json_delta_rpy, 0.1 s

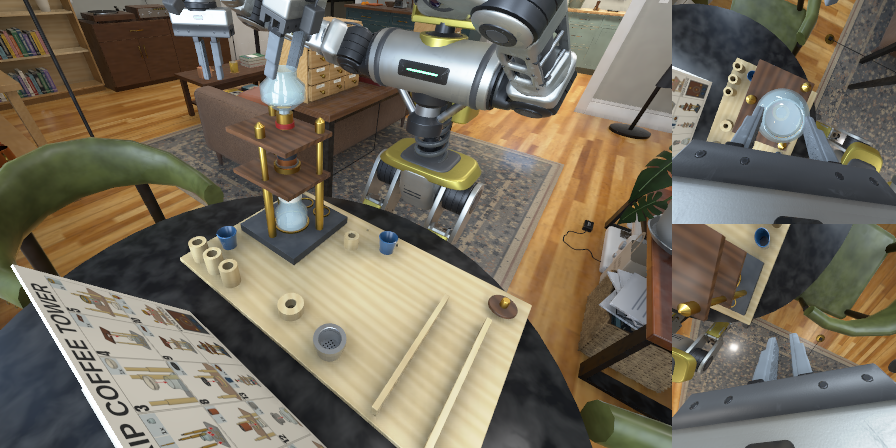R 386 -369 1104, 0 0 -100, 66 -75 0, 17. L 376 -151 1153, 7 -34 -94, -98 -19 0, 55. Base. Camera 792 312 1296, -61 -47 -64, -64 77 4

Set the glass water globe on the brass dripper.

{"left": {"position": {"x": 0.0, "y": -0.3, "z": -3.8}, "grip": 0.41}}
